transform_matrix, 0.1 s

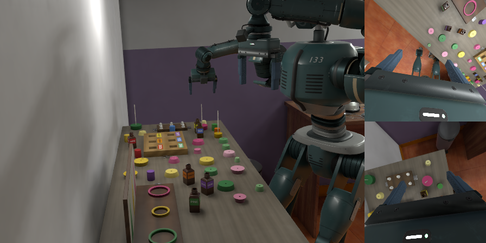R 112 -579 192, -25 -40 -88, -86 52 1, 104. L 464 123 365, 0 0 -100, 0 -100 0, 110. Base. Camera 1229 851 554, -55 -79 -27, -82 58 -4
right matrix: -0.453 -0.856 -0.249 0.112 -0.759 0.517 -0.396 -0.579 0.467 0.010 -0.884 0.192; gripper: 0.104
left matrix: 1.000 0.000 0.000 0.464 0.000 -1.000 0.000 0.123 0.000 0.000 -1.000 0.365; gripper: 0.110
base: 0.000 0.000 0.000

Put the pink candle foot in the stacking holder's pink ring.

right matrix: -0.452 -0.857 -0.248 0.117 -0.760 0.515 -0.396 -0.580 0.467 0.010 -0.884 0.152; gripper: 0.068
